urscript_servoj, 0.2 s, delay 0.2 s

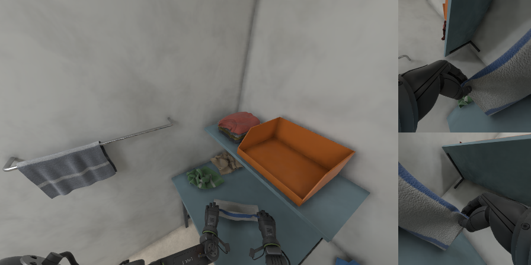R joints 5 0 -7 58 -16 21 15, 560 -124 888, 71 16 -69, 67 15 73, 3, tips 13 35 103, 17 50 105, 3 52 105, -11 46 102, -23 47 92. L joints 10 8 -50 61 -90 -53 120, 523 84 889, 72 11 -69, -68 -10 -73, 2, tips 15 -34 103, 17 -49 105, 3 -49 104, -11 -49 101, -23 -46 92. Torso joints 940. Base. Head 20 34. Camera 136 30 1629, 77 28 -57, 34 -94 0
servoj([0.0883, -0.0035, -0.1163, 1.0172, -0.2840, 0.3685, 0.2618]) # right
rq_move(245) # right
set_thumb([0.013, 0.035, 0.103]) # right
set_index([0.017, 0.050, 0.105]) # right
set_middle([0.003, 0.052, 0.105]) # right
set_ring([-0.011, 0.046, 0.102]) # right
set_little([-0.023, 0.047, 0.092]) # right
servoj([0.1798, 0.1319, -0.8802, 1.0569, -1.5624, -0.9276, 2.0936]) # left
rq_move(247) # left
set_thumb([0.015, -0.034, 0.103]) # left
set_index([0.017, -0.049, 0.105]) # left
set_middle([0.003, -0.049, 0.104]) # left
set_ring([-0.011, -0.049, 0.101]) # left
set_little([-0.023, -0.046, 0.092]) # left
set_torso([0.940])
set_base([0.000, 0.000, 0.0000])
set_head([0.3519, 0.6020])

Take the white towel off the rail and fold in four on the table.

servoj([0.0265, -0.0018, -0.1002, 0.9823, -0.2805, 0.4323, 0.2399]) # right
rq_move(255) # right
set_thumb([0.014, 0.043, 0.100]) # right
set_index([0.017, 0.043, 0.103]) # right
set_middle([0.003, 0.048, 0.103]) # right
set_ring([-0.010, 0.046, 0.102]) # right
set_little([-0.023, 0.048, 0.092]) # right
servoj([0.1351, 0.1080, -0.9170, 0.9879, -1.5982, -0.9698, 2.1717]) # left
rq_move(255) # left
set_thumb([0.015, -0.044, 0.099]) # left
set_index([0.017, -0.041, 0.102]) # left
set_middle([0.004, -0.048, 0.104]) # left
set_ring([-0.010, -0.049, 0.102]) # left
set_base([0.000, 0.000, -0.0004])
set_head([0.3495, 0.6036])
